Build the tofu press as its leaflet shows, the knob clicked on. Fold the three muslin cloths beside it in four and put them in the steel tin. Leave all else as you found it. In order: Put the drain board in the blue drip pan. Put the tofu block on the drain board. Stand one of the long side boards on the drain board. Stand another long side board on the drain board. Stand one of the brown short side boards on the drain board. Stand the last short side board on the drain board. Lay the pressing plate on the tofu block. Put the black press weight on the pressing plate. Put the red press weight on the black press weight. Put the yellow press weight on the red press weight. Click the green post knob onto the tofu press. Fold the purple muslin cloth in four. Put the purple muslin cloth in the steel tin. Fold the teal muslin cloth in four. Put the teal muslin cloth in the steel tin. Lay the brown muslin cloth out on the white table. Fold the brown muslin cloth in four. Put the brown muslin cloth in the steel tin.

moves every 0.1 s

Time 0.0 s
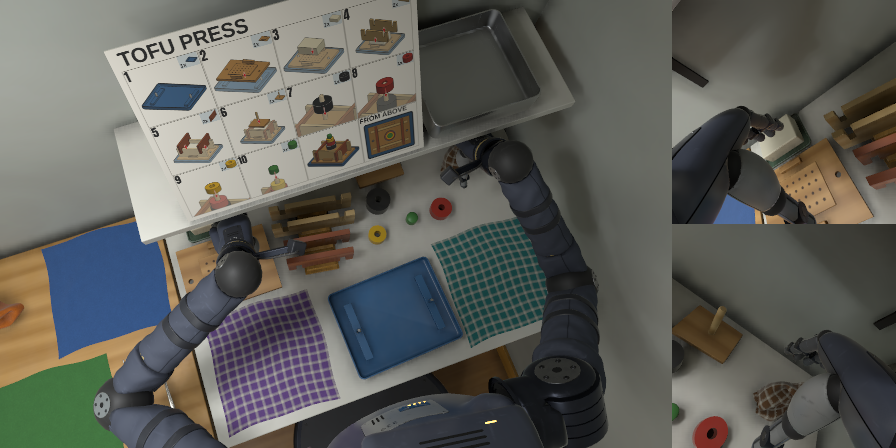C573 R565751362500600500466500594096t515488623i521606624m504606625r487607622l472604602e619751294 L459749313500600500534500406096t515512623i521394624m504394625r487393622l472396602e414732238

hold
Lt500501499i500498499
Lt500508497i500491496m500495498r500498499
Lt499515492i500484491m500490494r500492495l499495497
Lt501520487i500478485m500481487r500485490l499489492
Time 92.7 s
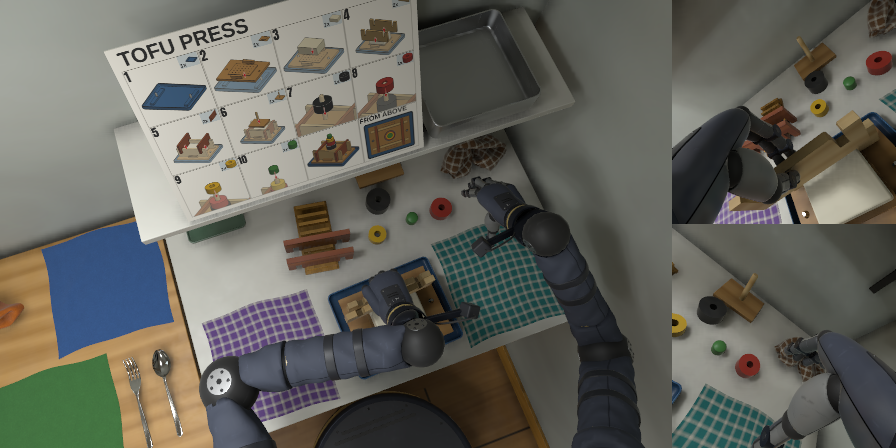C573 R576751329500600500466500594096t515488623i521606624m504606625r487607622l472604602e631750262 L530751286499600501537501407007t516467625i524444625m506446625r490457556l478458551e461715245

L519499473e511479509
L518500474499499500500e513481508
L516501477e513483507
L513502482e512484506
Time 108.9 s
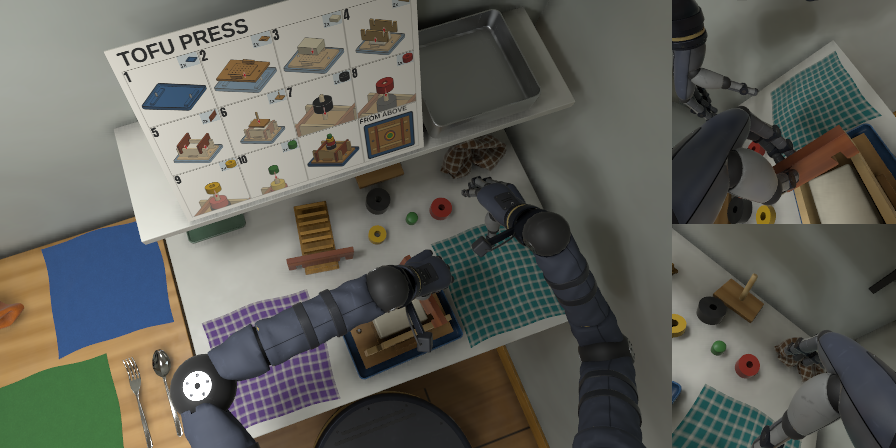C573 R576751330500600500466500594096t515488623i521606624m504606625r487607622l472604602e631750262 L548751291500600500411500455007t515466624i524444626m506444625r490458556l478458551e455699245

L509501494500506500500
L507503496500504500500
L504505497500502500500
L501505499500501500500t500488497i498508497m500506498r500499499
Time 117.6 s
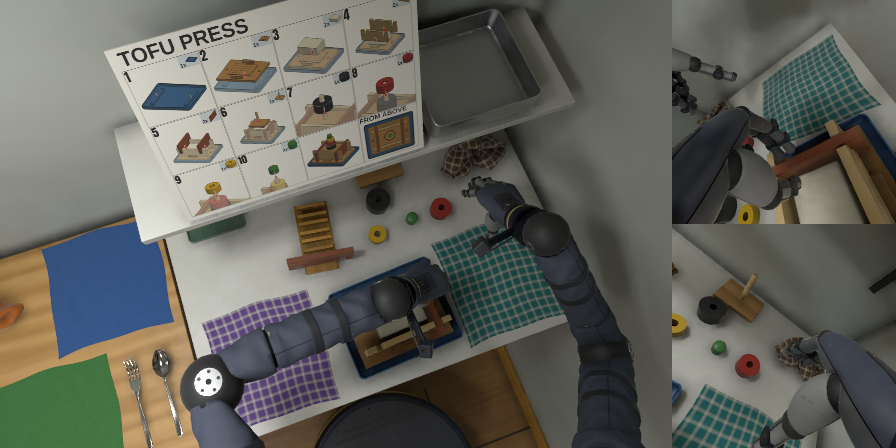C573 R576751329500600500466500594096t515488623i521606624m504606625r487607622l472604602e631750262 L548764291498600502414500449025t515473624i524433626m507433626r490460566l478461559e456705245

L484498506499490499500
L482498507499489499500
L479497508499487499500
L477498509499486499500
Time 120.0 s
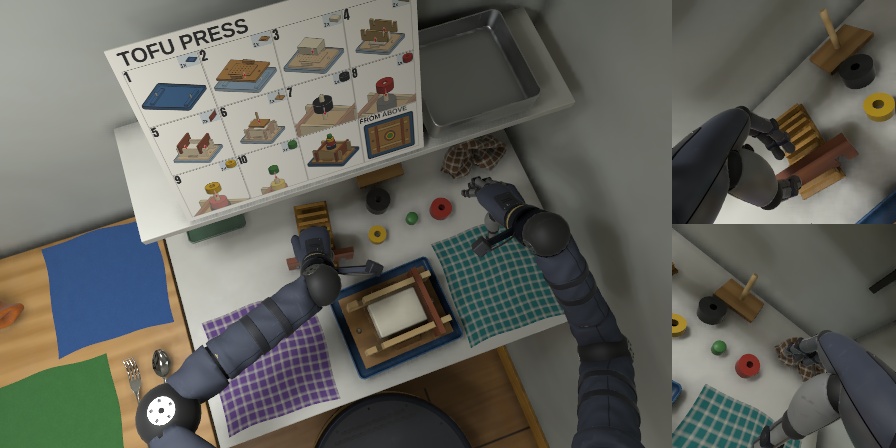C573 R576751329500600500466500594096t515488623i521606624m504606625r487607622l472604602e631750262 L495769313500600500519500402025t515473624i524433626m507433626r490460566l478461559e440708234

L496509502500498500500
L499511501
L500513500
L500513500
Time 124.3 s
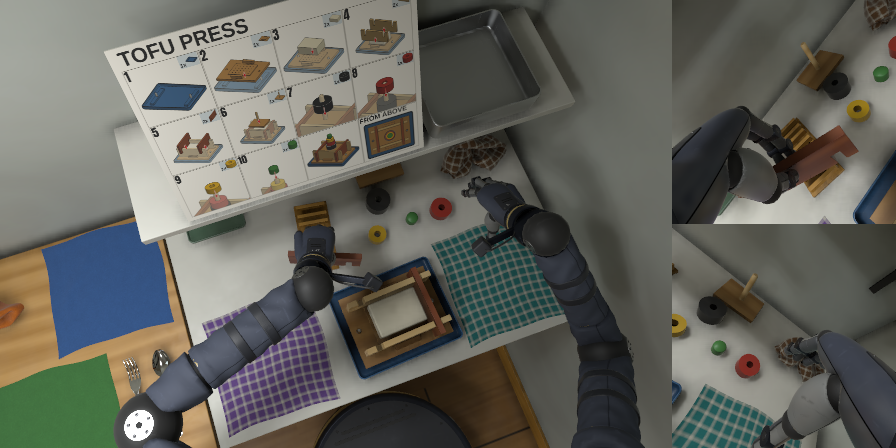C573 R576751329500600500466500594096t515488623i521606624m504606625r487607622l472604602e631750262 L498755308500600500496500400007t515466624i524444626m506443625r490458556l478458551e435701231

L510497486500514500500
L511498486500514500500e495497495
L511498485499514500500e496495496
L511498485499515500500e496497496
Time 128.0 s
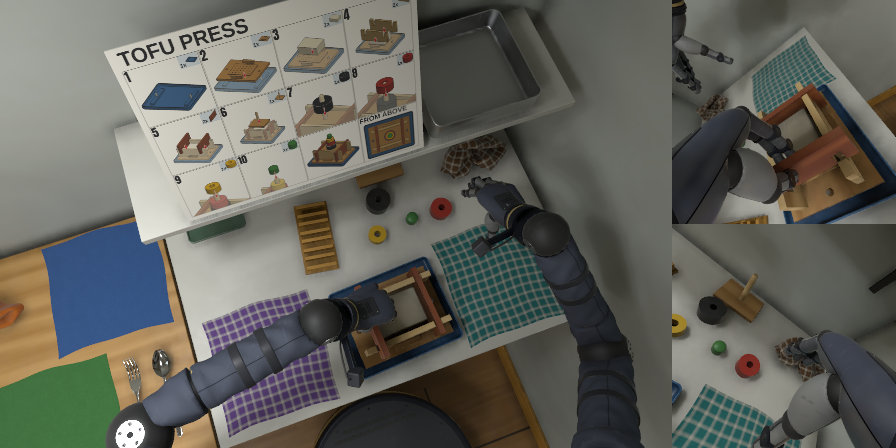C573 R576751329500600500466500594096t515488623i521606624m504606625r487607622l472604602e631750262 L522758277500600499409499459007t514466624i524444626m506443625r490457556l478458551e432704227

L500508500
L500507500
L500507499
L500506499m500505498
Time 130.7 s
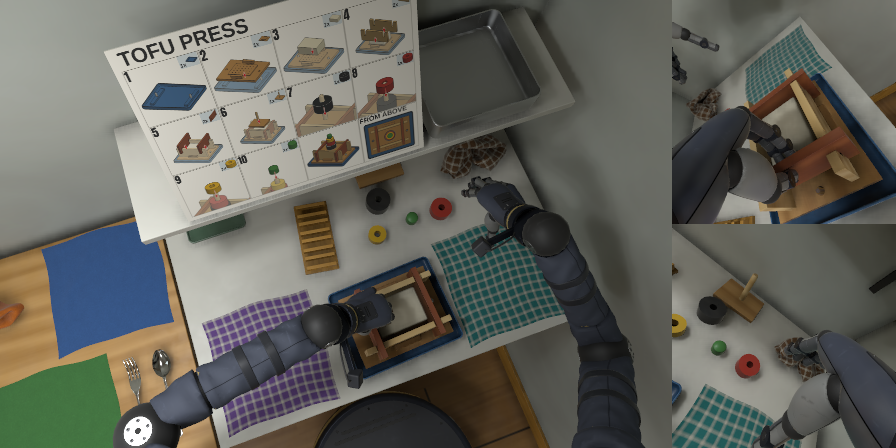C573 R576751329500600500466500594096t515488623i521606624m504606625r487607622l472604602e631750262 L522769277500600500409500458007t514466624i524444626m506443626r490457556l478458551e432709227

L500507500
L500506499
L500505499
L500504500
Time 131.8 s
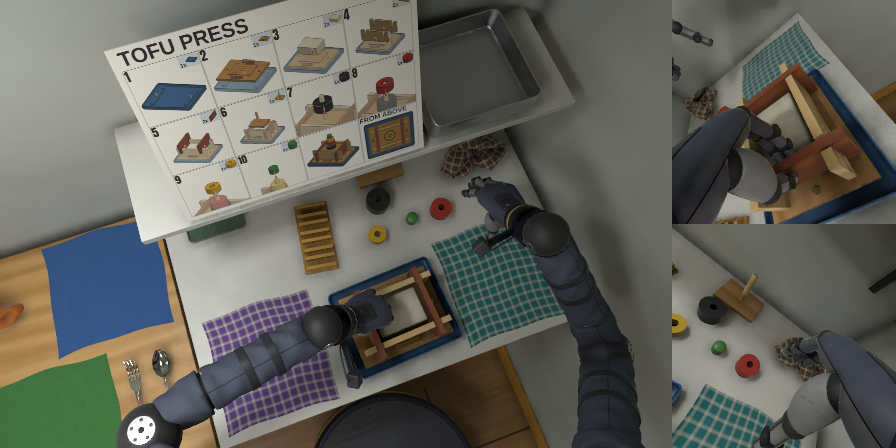C573 R576751329500600500466500594096t515488623i521606624m504606625r487607622l472604602e631750262 L522772277500600500409500458011t514468624i524443626m507442626r490457556l478458551e433711227

hold
Lt500502500i500498500m500498500
Lt500501500i500497500m500498500r500501502l500501501
Lt501501500i500495500m500496500r500501504l501502503
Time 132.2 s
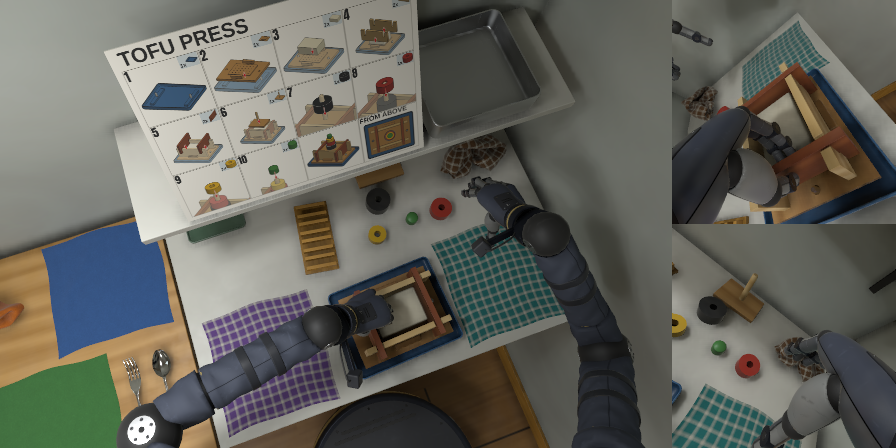C573 R576751329500600500466500594096t515488623i521606624m504606625r487607622l472604602e631750262 L522772277500600500409500458015t514470624i524440626m507439625r490458556l478458551e433711227

L500498500i500496500m500497500l501503504
L500497500t501503500i500496500m500496500r500501506l501501505
L500495500r500500504
L500494500t500503500i500497500m500497500r500500503l500500503
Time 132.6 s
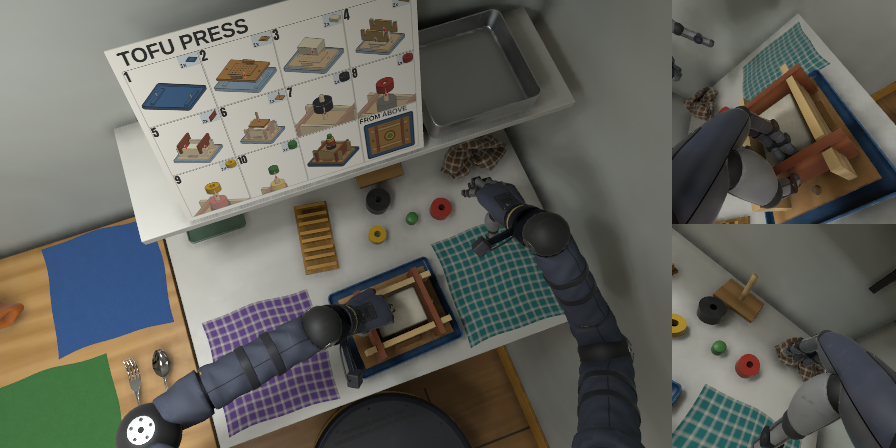C573 R576751329500600500466500594096t515488623i521606624m504606625r487607622l472604602e631750262 L522772277500600500409500458021t515471624i524435626m507435625r490459562l479461556e433711227

L500492500t500502500r500500502
L500490499r500500502l500500502
L500488499
L500489500r500501501
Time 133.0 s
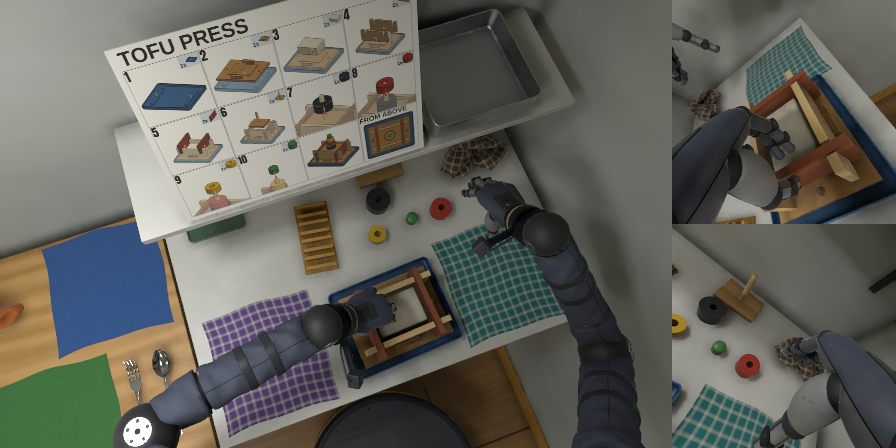C573 R576751329500600500466500594096t515488623i521606624m504606625r487607622l472604602e631750262 L522767277500600500409500458025t515473624i524433626m507433625r490459565l478461559e432709227

L500493500r500501501
hold
hold
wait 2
Ri501500500r500492501l500499501
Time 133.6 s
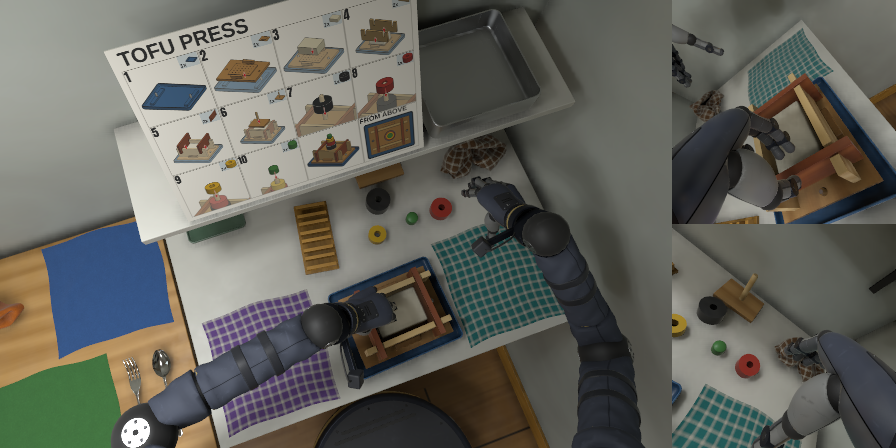C573 R576751329500600500466500594096t515488623i521606624m504606625r487607622l472604602e631750262 L522765277500600500409500458026t515473624i524433626m507433625r490460566l478461559e432708227

Ri502500500m501500500r500462496l502480507
Rm502500500r502437471l505448498
Ri502500500m502500500r502446450l507437471
Rr502473451l505458452
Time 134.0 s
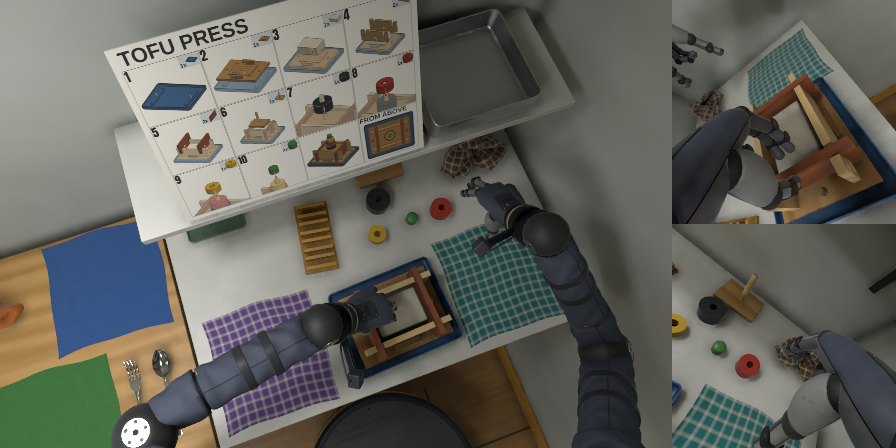C573 R576751329500600500466500594096t515488623i523605624m506606625r489541584l478543590e631750262 L522765277500600500409500458026t515473624i524433626m507433625r490460566l478461559e432708227

Rr501495472
Rl500500482
hold
R499501501t500501500i500499500m500499500r500500498l501500498 L499499500
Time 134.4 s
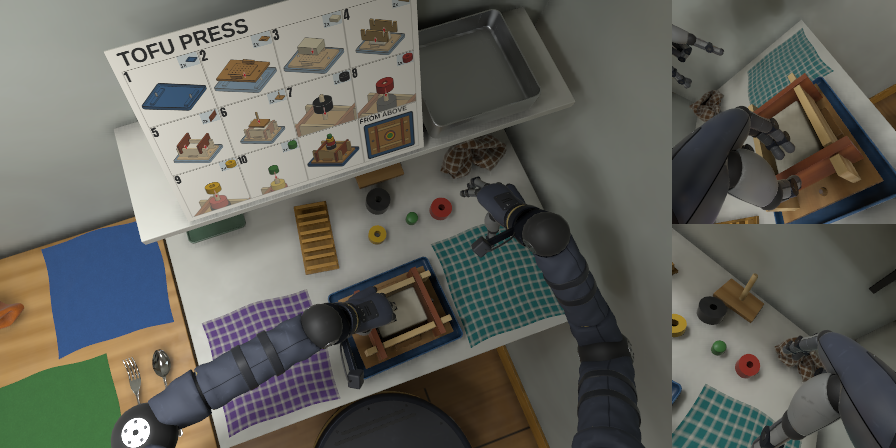C573 R576751330500600500466500594096t515488623i524605624m506606625r490540567l478538561e631750262 L522765277500600500409500458026t515473624i524433626m507433625r490460566l478461559e432708227

R498502502r500500499 L498499500
R497503505t500503501i500498501 L497499500
R495504507t500501501i500500501m500498500 L497499500
R493505509t500502501i500498501m500497500 L496498500
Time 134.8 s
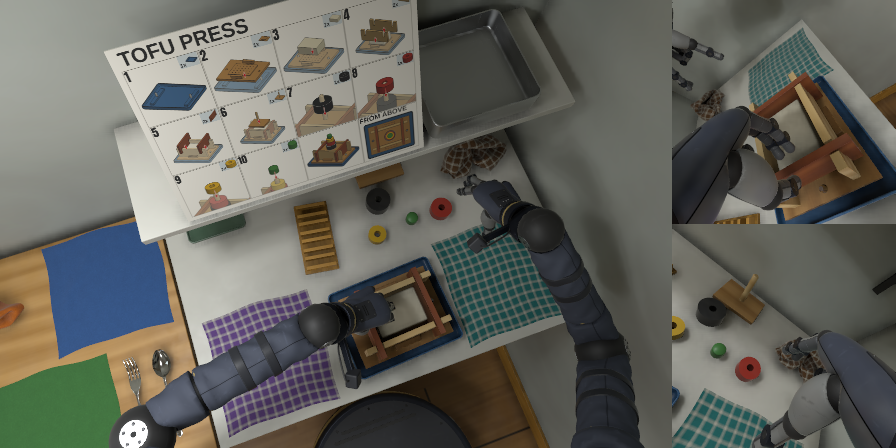C573 R574753332500600500466500594096t515490624i524604625m506605625r490540566l479539560e630750263 L521765277500600500409500458026t515473624i524433626m507433625r490460566l478461559e431708226

R492506512 L495497499
R490508514t500504501i499500500m500499500 L494497499
R488510515t500508502i500498501m500498501r500500499l500500499 L493497499
R488511517t500502500i500499500m500499500r500501500 L492497499500499500500
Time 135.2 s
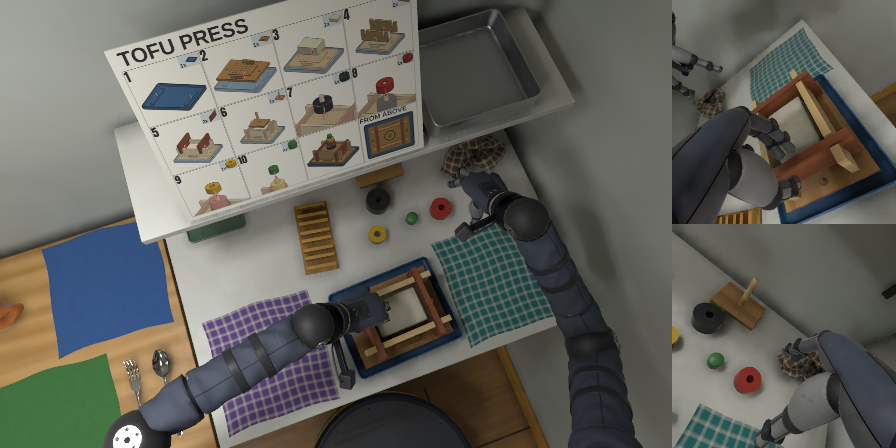C573 R570757338500600500466500594091t515495625i523601626m506602626r490540566l479539560e625750265 L518764276500600500409500458026t515473624i524433626m507433625r490460566l478461559e430707225

R487511518t500507502i500497501m500496501r500500499 L491497499e494495494
R487511518t500498499i500499500m500498500r500500501 L490496499e494494494
R487511518t500503501i500498501m500498500r500499500 L489496499
R487511518t500511501i500494501m500495500r500501498l500501498 L488495499
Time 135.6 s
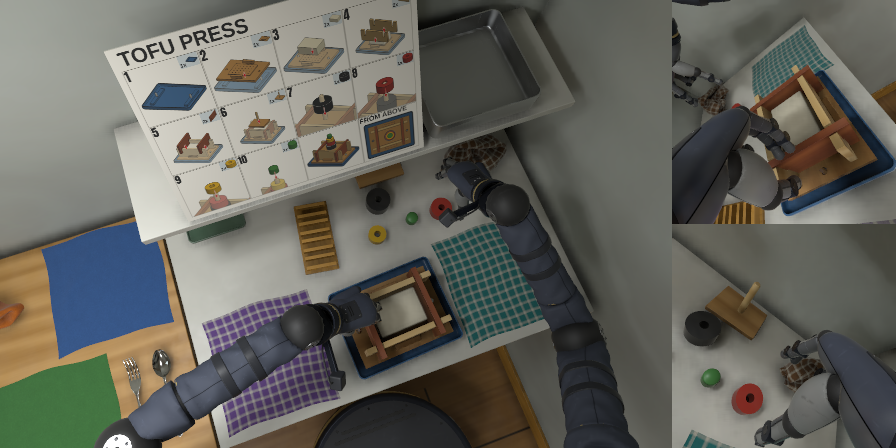C573 R564762346500600499466501594086t515497626i523598627m506599626r490540566l479539559e619750268 L513762276500600500410500457026t515473624i524433626m507433625r490460566l478461559e427705222

R487511518t500501499i500501498m500497499r500501500l500500501 L488495499
R487511518i500501498m500496499r500500501l500500501 L487495499500499500500
R487511518t500495498i500500499 L487495499
R488510519t500500499i500496500m500497500 L487495499
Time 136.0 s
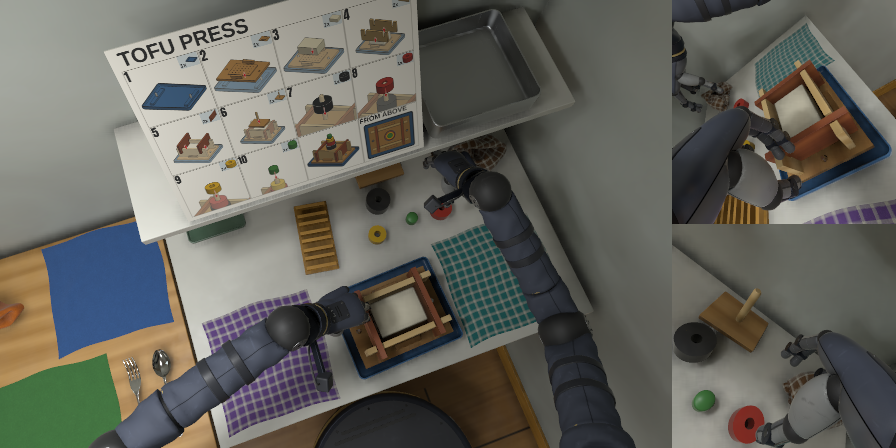C573 R559767354500600499466501594082t515499624i523597625m506595625r490540566l478539560e612748272 L508760276500600500410500456026t515473624i524433626m507433625r490460566l478461559e424704218

R487511518t500505501m500497501r500500499 L488495498
R487511518t500503500m500497500r500501500 L487494499500499500500
R487511518t500505500i500499500m500497500 L487494499
R487511518t500513500i500495501m500494500r500500498l501500498 L488495499
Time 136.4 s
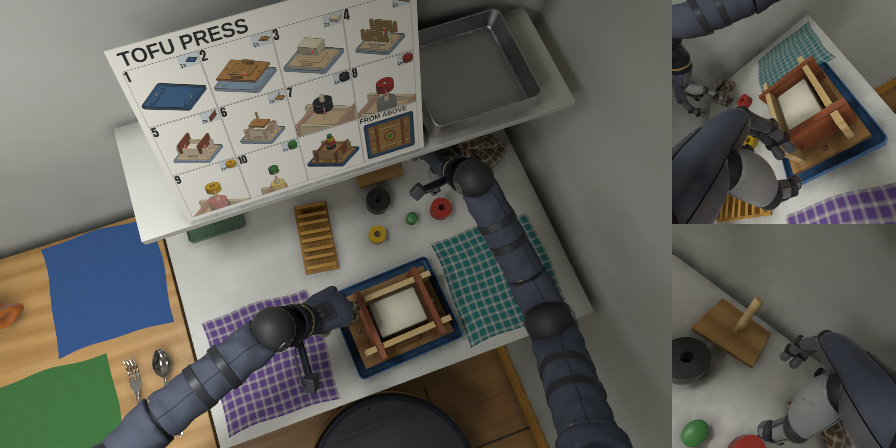C573 R553771362500600499466501594073t515504625i523593626m506591625r490541566l478539560e605746275 L502757275500600500410500455026t515473624i524433626m507433625r490460566l478461559e421703214

R486510518t500501500i500499500m500499500r500499500l501500500 L489496499
R486509518t500508500i500494500m500494500r500500499l500500499 L490496499
R486508519t500497499i500500499m500499500r500500501l500500501 L490496499
R486507518t500500499i500497500m500497500 L491496499500499500500
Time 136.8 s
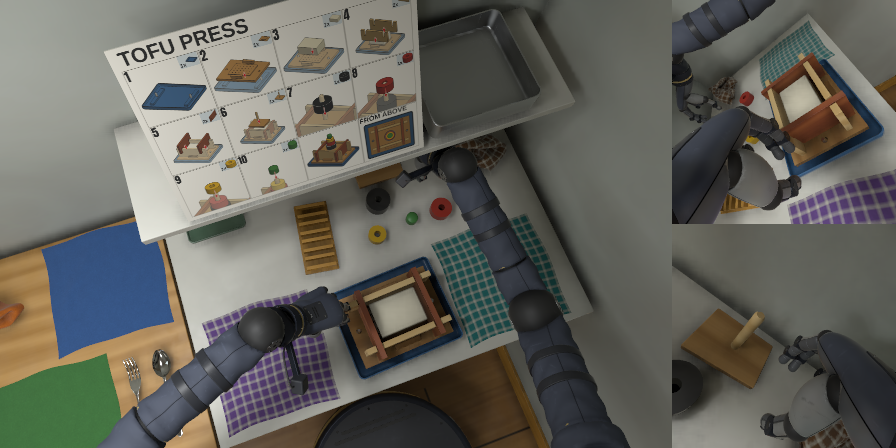C573 R547775370500600499466501594063t515510624i523589625m506586625r490540566l479539559e596741279 L498756275500600500411500455026t515473624i524433626m507433625r490460566l478461559e419703211

R486506518t500501500i501500500 L492497499
R487505516t500508500i500496500m500495500r500500499l500500499 L494498499
R488504514t500501500i500498500m501498500r499500500l501500500 L495498500
R490503512t500499500i500496500m501498500r500500501l500500501 L495498500
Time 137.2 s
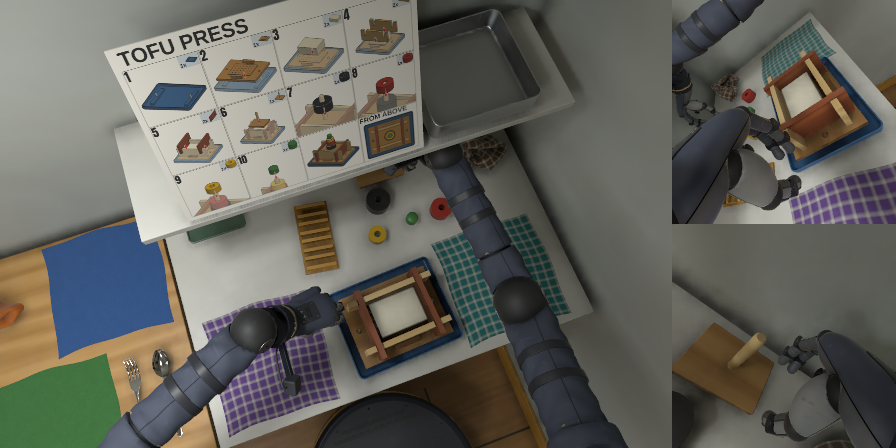C573 R542778376500600499466501594056t515514624i524586626m506583625r490540565l479539559e587733283 L495755275500600500411500455026t515473624i524433626m507433625r490460566l478461559e418703209

R492502510t500497500i500497500r500500501l500500501 L496498499
R494502507t500501500i500500499m500499500 L497498499
R496501505t500507500i500499500m500497500r500500498l500500498 L498499500
R498500503t500501500i500499500m500499500r500500499l501500500
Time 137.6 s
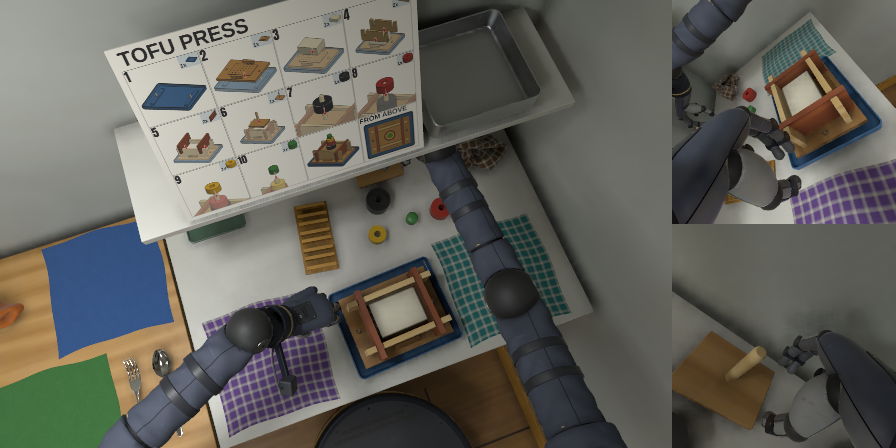C573 R539778380500600500466500594055t515513624i524584625m507582625r490540566l478539560e581726285 L494754274500600500411500455026t515473624i524433626m507433625r490460566l478461559e418702208

Rt500498500 L500500500
Rr500500501l500500501
Rt500498500i500499500
hold
R499500500t500503500i500499500m500499500
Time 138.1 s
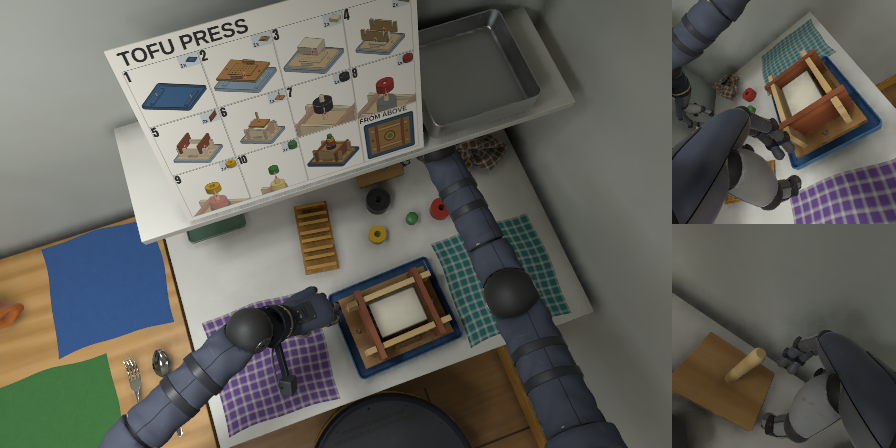C573 R539779380500600500466500594056t515511624i524582625m507582625r490540566l478539560e580725285 L494754274500600500411500455026t515473624i524433626m507433625r490460566l478461559e418702207

R496500499t500508500i500497500m500496500r500500498l501500498
R493500497t500501500i500499500m500499500r499500500l501500500
R490500496t500509499i500495500m500495499r500500499l500500499
R489500496t500502500i500497500m500496500r500500501l500500501
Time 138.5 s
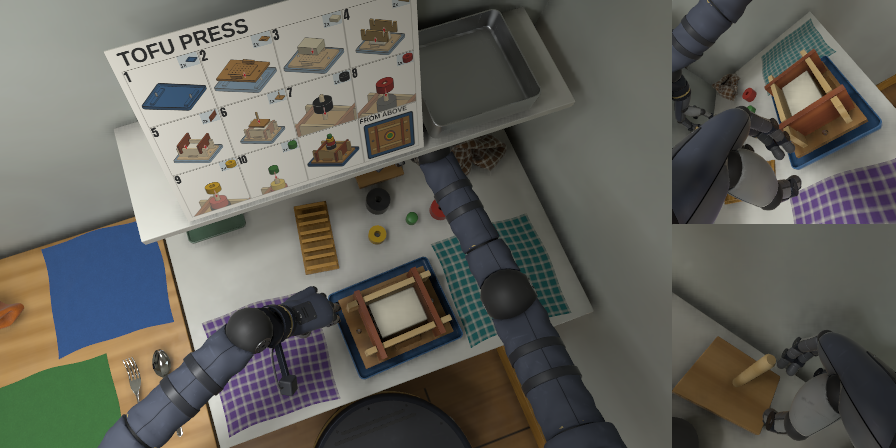C573 R536779379500600500466500594045t515518624i524579625m507578625r490540565l479539559e579726284 L494754274500600500411500455026t515473624i524433626m507433625r490460566l478461559e418702208

R488500496t500503500i500495500m500495500
R487500495t500503500i500495500m500496500
R487500495t500503500i500495500m500496500
R489500496t500504500i500495500m500495500
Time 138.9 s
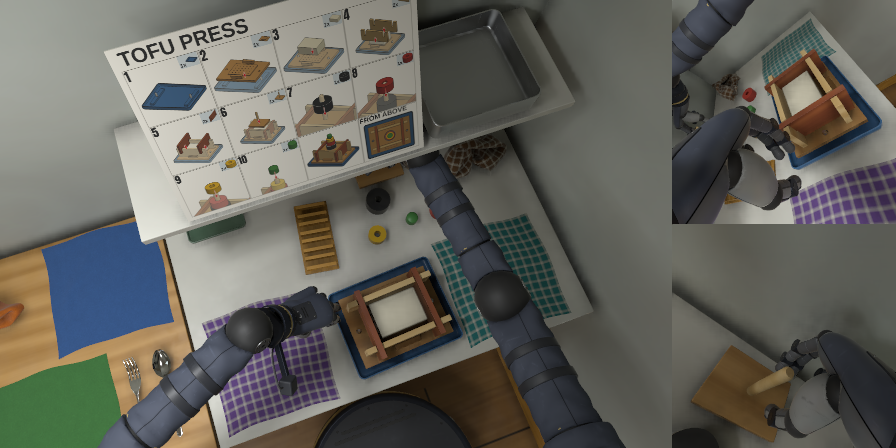C573 R530779377500600500466500594036t515521624i523573625m507573625r490540566l479539560e576726284 L494754274500600500411500455026t515473624i524433626m507433625r490460566l478461559e418702208

R490500496t500501500i500498500m500499500
R491500497t501508499i500496499m500496499r500500499l500500499
R494500498t500502500i500497500m500497500r500501500l501500500
R496500499t500506499i500496499m500496499r500500499l500500499
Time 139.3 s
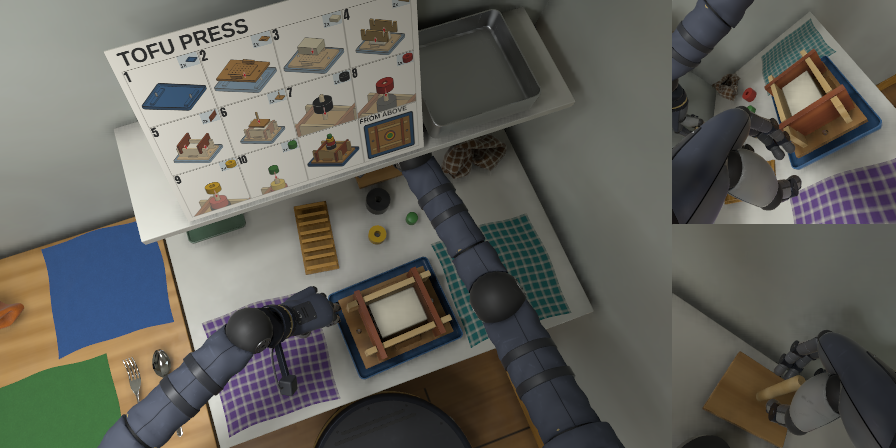C573 R527779376500600500466500594028t516526624i523569625m507569625r490540566l479539559e574725283 L494754274500600500411500455026t515473624i524433626m507433625r490460566l478461559e418702208

R498500499t501514496i499492498m499492498r500500497l501501498
Rt500502500i500499500m500499500r500500501l500501500
Rt500506499i500498500m500497500r500500499l500500499
Rt499491503i501504502m500504502r500500502l500500501
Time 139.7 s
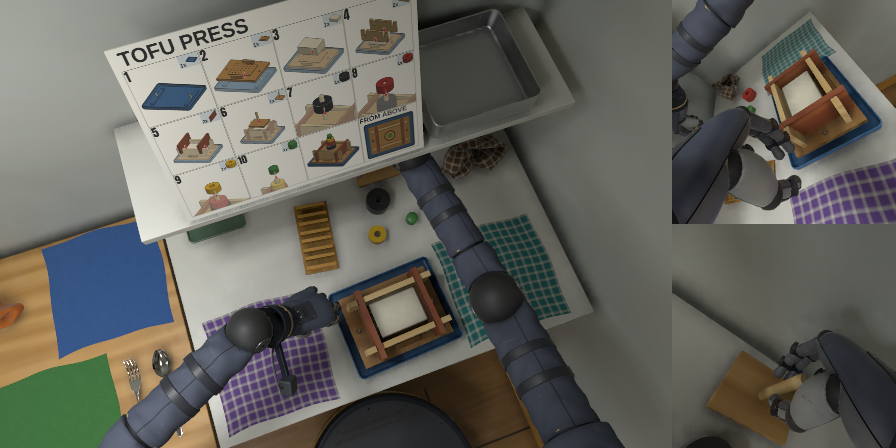C573 R527779376500600500466500594018t516532623i523566624m506565624r490540565l479540559e574725283 L494754274500600500411500455026t515473624i524433626m507433625r490460566l478461559e418702208

Rt499499502i500498501m500497501l500499501
Rt499500502m500497501
Rt500505500i500495500m500495500
Rt500506500i500495500m500495500
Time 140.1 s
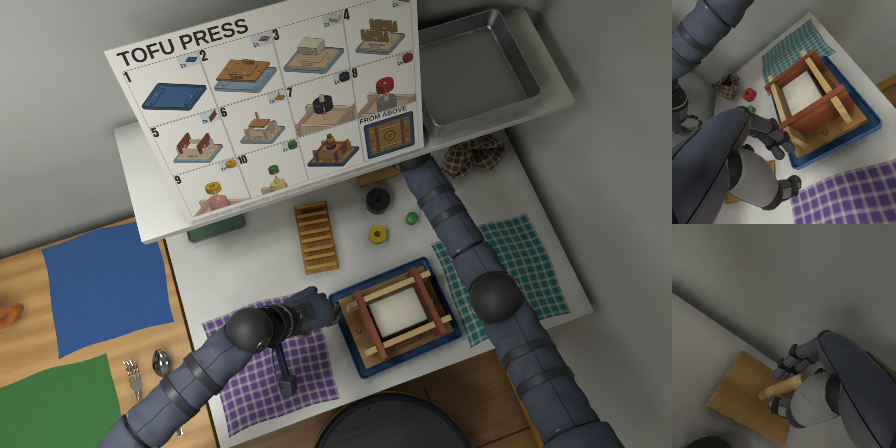C573 R527779376500600500466500594016t515532625i523564626m506562625r490540566l478539560e574725283 L494754274500600500411500455026t515473624i524433626m507433625r490460566l478461559e418702208

Rt500506500i500495500m500495500
Rt500505500i500494500m500495500
Rt500501500i500494500m500500499
Rt500500499i500494500m500500499
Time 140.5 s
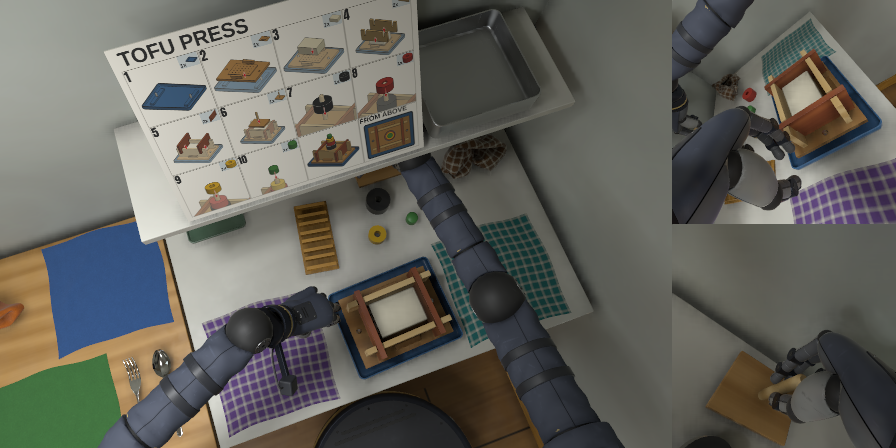C573 R527779376500600500466500594008t515535625i524558626m506559626r490540566l478539560e574725283 L494754274500600500411500455026t515473624i524433626m507433625r490460566l478461559e418702208

Rt500505498i500499499m500497499
Rt501510497i499498498m500495499r500500499l501501499
Rt501512497m500494499r500500497l501500497
Ri499497499
